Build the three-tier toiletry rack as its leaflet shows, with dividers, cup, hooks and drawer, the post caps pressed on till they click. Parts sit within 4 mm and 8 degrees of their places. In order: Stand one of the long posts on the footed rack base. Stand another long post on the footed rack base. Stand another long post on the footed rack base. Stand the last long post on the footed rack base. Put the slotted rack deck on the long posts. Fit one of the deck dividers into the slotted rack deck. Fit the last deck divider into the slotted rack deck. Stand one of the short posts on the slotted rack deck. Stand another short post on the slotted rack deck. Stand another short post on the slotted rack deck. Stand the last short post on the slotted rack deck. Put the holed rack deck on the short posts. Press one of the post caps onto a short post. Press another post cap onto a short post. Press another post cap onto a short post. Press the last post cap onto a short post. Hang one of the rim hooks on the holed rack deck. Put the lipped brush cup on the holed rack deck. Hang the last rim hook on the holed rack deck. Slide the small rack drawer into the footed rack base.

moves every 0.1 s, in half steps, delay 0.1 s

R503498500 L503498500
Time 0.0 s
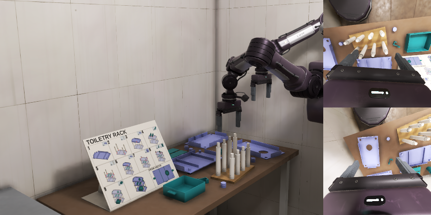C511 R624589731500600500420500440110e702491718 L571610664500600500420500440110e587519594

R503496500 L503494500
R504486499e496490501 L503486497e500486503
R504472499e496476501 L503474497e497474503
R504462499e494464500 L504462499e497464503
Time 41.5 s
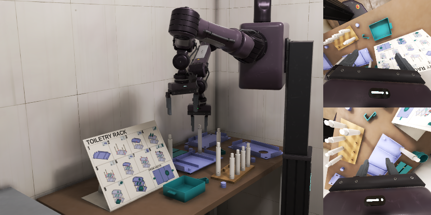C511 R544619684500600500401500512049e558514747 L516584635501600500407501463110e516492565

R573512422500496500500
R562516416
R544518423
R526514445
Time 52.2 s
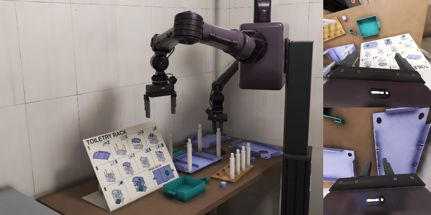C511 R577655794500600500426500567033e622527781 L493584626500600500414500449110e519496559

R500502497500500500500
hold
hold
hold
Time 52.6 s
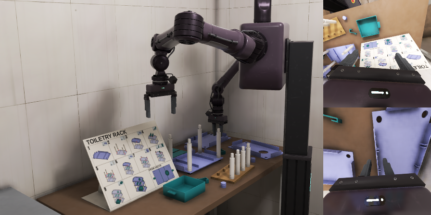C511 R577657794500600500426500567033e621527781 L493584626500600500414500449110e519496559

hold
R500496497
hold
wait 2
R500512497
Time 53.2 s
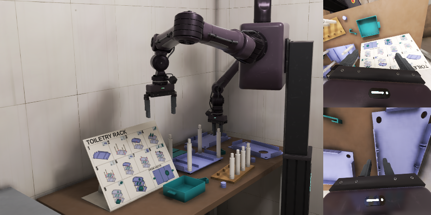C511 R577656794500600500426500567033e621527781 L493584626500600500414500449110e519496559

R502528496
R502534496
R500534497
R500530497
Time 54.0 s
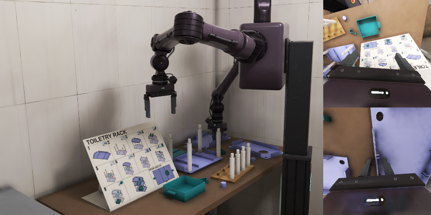C511 R576667793500600500426500567033e615534779 L493584626500600500414500449110e519496559

R503498497500500500466
hold
R501498499
hold
hold
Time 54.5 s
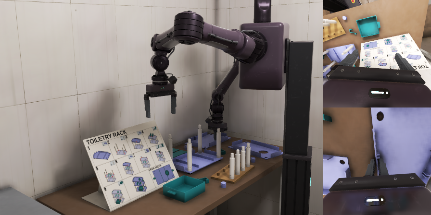C511 R576667793500600500426500567002e615534779 L493584626500600500414500449110e519496559

R501498499
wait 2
R501474499
R501448499
R499420499
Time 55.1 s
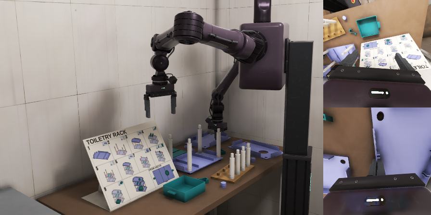C511 R577664793500600499426501567002e618530780 L493584626500600500414500449110e519496559

R500402494
R498392491
R494394484
R489396472
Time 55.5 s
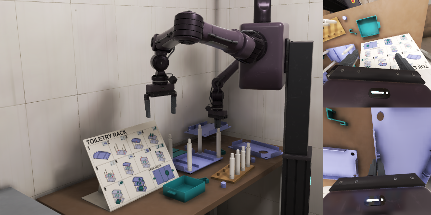C511 R576643792500600500426500567002e631521781 L494583626500600500414500449110e519496559

R484400464
R479408452
R474416438
R469428426
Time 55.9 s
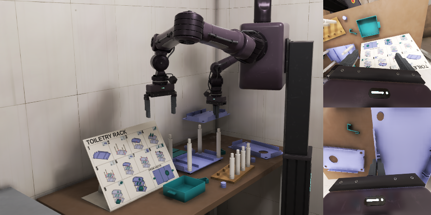C511 R573624785500600500426500567002e637518780 L494583626500600500414500449110e519496560

R464442417
R460456407e451488511
R459470403e434488510
R459482403e425494505
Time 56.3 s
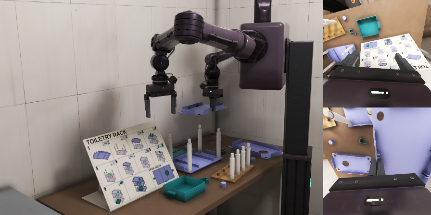C511 R564610764500600500426500567002e628515782 L494583626500600500414500449110e519496560

R459492403e415498503
R458498401
R458500401
R458502401
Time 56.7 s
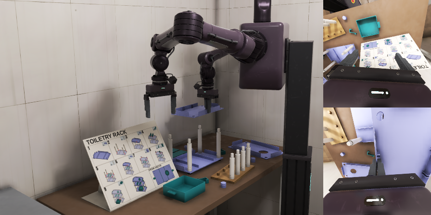C511 R555609746501600500426501567002e614515782 L493584626500600500414500449110e519496560

R459504403
R459506403500502503500e396506461
R460508401e392490451
R459508403e396490443
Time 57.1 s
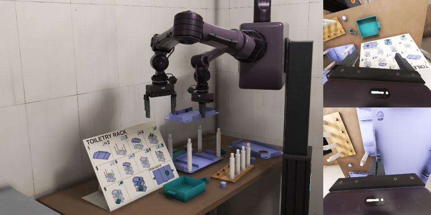C511 R545611721500600500427501568002e585516773 L493583626500600500414500449110e519495559

R460510404
R461514408
R467520417
R478522442
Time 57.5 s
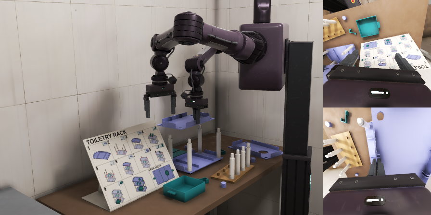C511 R535615700501600500427501568002e567519758 L493584625500600500414500449110e519496559

R488520468
R495512488
hold
hold
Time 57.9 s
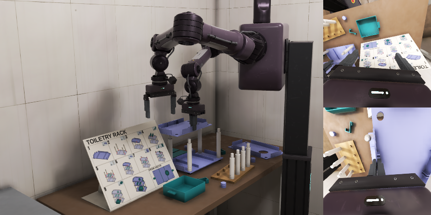C511 R532619693500600499427501568002e563522754 L493584626500600500414500449110e519496559

hold
R503496500
hold
hold
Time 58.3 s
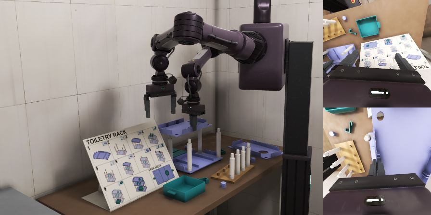C511 R532619693500600499427501568002e563522754 L493584626500600500414500449110e519496559

hold
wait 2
R503498503
R504498504
hold
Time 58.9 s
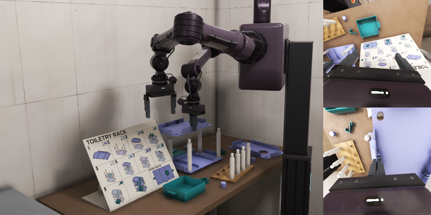C511 R532619693500600499427501568002e563522755 L493584626500600500414500449110e519496559

hold
hold
R523500501
R542500502
R558502505
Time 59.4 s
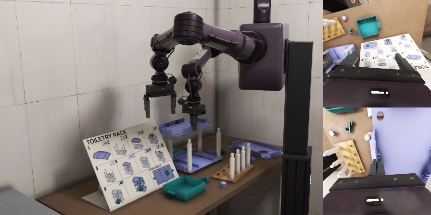C511 R536619694500600499427501568002e565522756 L493584625500600500414500449110e519496559

R562504504503500500500
R549508502
R530512500
R514508501
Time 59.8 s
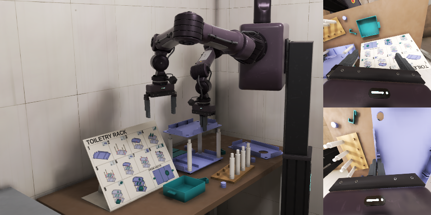C511 R547621694500600500427500568002e567524758 L494583626500600500414500449110e519496559

hold
hold
hold
hold
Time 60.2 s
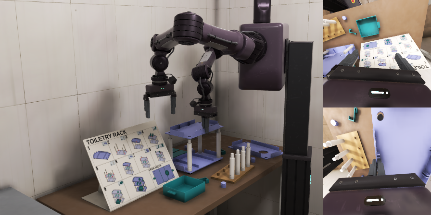C511 R547622694500600500427500568002e567524759 L493584626500600500414500449110e519496559

hold
R501500501
R501504501500500503500
R501508501
R504508502
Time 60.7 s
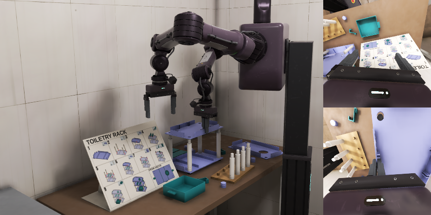C511 R547622694500600500427500568002e568525759 L493584626500600500414500449110e519496559

R503508500
R503508500
R503508500
R501508501
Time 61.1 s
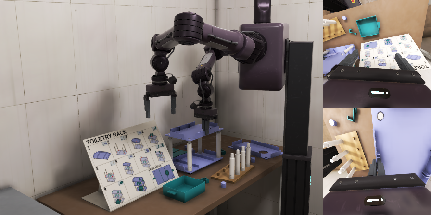C511 R547625694500600500427500568002e568526758 L493584626500600500414500449110e519496559

R501508501
R501508501
R503510500
R504510502
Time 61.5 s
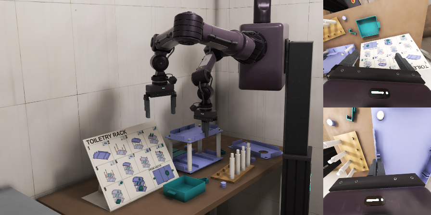C511 R547628694500600500427500568002e568528758 L493584626500600500414500449110e519496559

R504508502
hold
R503498500
hold
R501498501
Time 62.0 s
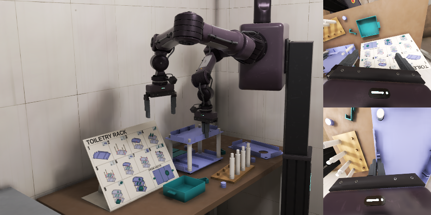C511 R547629694500600500427500568002e567528758 L493584626500600500414500449110e519496559

hold
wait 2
R503500500500500500516
hold
hold
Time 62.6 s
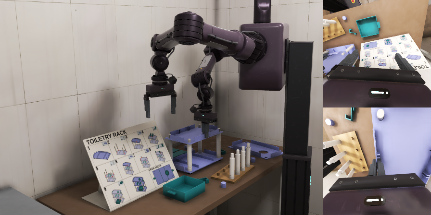C511 R547629694500600500427500568002e567528758 L493584626500600500414500449110e519496559

hold
hold
hold
R503496500
R503480500
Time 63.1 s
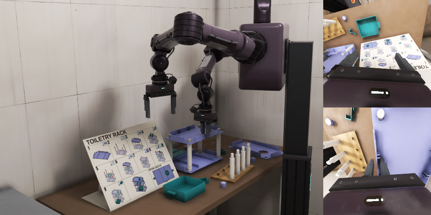C511 R547629694500600500427500568018e567528758 L493584626500600500414500449110e519496559

R503462503
R496458517
R487462533500500500540
R477470558500500500540
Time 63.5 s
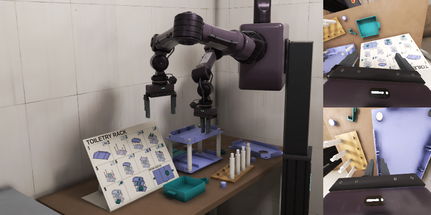C511 R546621696500600500427500568018e570523761 L493584625500600500414500449110e519496559

R465474582500500500540
R460476594500500500540
R459478598500498500540
R459482598500498500540
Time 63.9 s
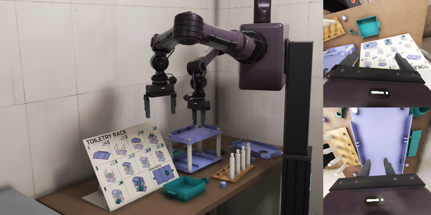C511 R538616714500600500427500568053e580517770 L493584626500600500414500449110e519496559

R462488598500500500540
R464500601500500500533
R466510600
R470522599501500501500e507500505
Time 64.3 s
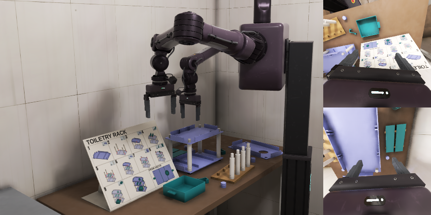C511 R530614734500600500426500567096e586515773 L493584626500600500414500449110e519496559

R476536596e500508500
R482556583e493520495
R493576565
R505590539
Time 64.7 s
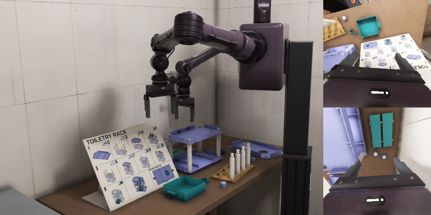C511 R524625757500600500426500567100e586519773 L493584626500600500414500449110e519496559

R516600512
R520602496
R519596488
R515576490
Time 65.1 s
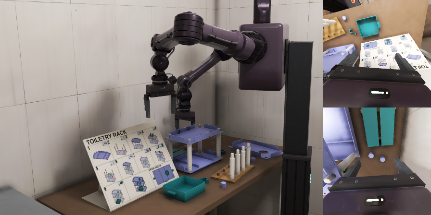C511 R526644760500600500426500567100e584528771 L493584626500600500414500449110e519496559

R510552494
R504526496
hold
R501500499
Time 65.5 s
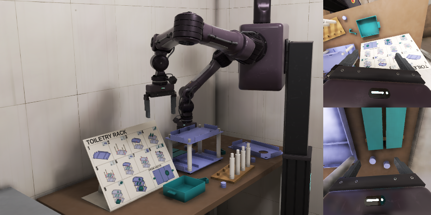C511 R528657758500600500426500567100e582536768 L493584626500600500414500449110e519496559

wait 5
R501498499
hold
R501498499
hold
hold
R503510497
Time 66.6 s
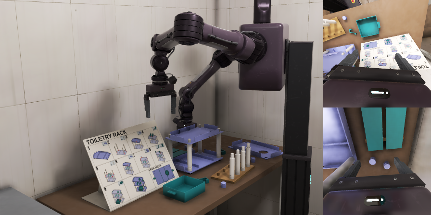C511 R528657758500600500426500567100e582536767 L493584626500600500414500449110e519496559

R503524497
R504532499
R503532500
R501528499
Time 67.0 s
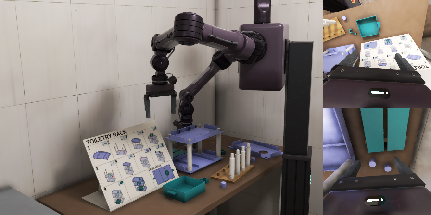C511 R528663758500600500426500567100e580540765 L493584626500600500414500449110e519496559

R501522499
R494512490
R487502482
R483498478
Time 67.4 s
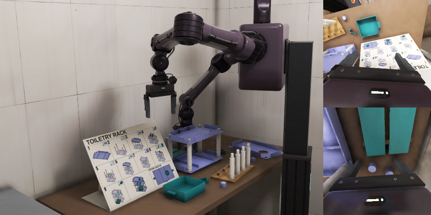C511 R527667757500600500426500567100e579542763 L493584626500600500414500449110e519496559

R482498476
R483498478
R487498482
R495498491
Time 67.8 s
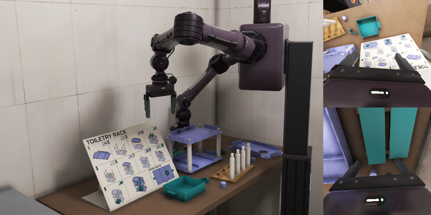C511 R523667752500600500426500567100e575543759 L493584626500600500414500449110e519496559

R501498499
hold
R503498503500500500460
R501498501500500500460
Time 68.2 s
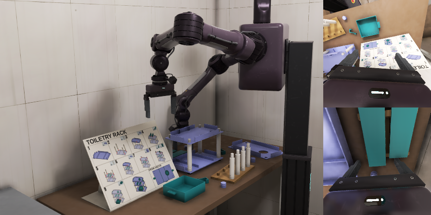C511 R522667751500600500426500567100e575544759 L493584626500600500414500449110e519496559

R503498500500500500460
hold
R503498500500500500460
R503498500500500500460
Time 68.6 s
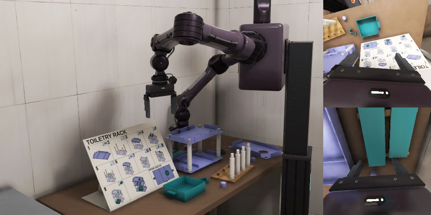C511 R522667751500600500426500567071e574544758 L493584626500600500414500449110e519496559

R501498499500500500460
R501500499500500500460
R503500500500500500460
R503498500500500500490
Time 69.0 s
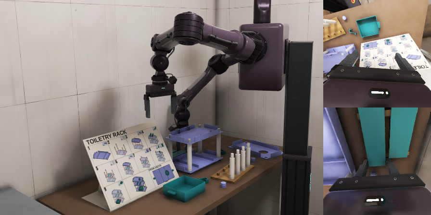C511 R522667751500600500426500567049e574544758 L493584626500600500414500449110e519496559

R503498500500500500490
R503498500500500500490
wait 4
R503476500499500501500
R501450499496502501500
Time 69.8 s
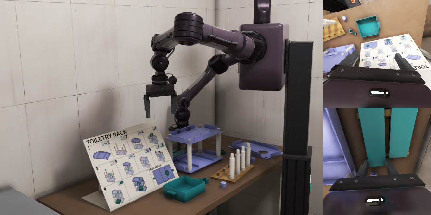C511 R522665751500600500426500567049e575542760 L493584626500600500414500449110e519496559

R503426497492508500500
R504410496485512498500 L505498503500502500500
R503398495479516497500 L514500522503510500500
R502394493475520496500 L527502546507522502460
